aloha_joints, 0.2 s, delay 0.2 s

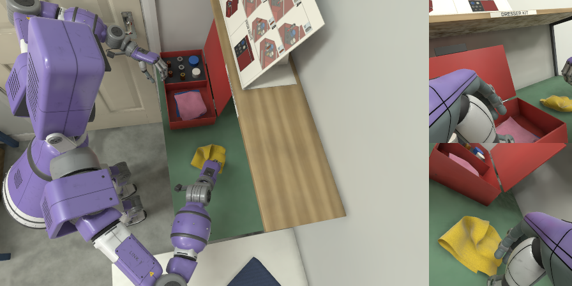R joints 86 74 -81 126 51 -35 16, 455 -192 83, 20 1 -98, 68 72 14, 26, tips 15 26 125, 21 67 125, 4 68 125, -12 68 122. L joints 74 97 -73 120 -10 24 107, 411 248 170, 12 -59 -80, -80 42 -43, 31, tips 15 -24 124, 21 -69 125, 4 -70 125, -13 -70 122. Torso joints 422. Base. Camera 259 -389 1113, 24 28 -93, 89 -43 11
[1.290, 1.684, -1.271, 2.093, -0.170, 0.411, 1.874, 0.32, 0.015, -0.024, 0.124, 0.021, -0.069, 0.125, 0.004, -0.070, 0.125, -0.013, -0.070, 0.122, 1.495, 1.296, -1.416, 2.195, 0.891, -0.607, 0.284, 0.27, 0.015, 0.026, 0.125, 0.021, 0.067, 0.125, 0.004, 0.068, 0.125, -0.012, 0.068, 0.122, 0.422, 0.000, 0.000, 0.000]

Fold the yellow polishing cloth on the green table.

[1.669, 1.357, -1.572, 2.044, -0.404, 0.404, 2.106, 0.32, 0.015, -0.024, 0.124, 0.021, -0.069, 0.125, 0.004, -0.070, 0.125, -0.013, -0.070, 0.122, 1.499, 1.296, -1.420, 2.193, 0.893, -0.605, 0.283, 0.28, 0.015, 0.026, 0.124, 0.021, 0.068, 0.125, 0.004, 0.068, 0.125, -0.012, 0.068, 0.122, 0.422, 0.000, 0.000, 0.000]
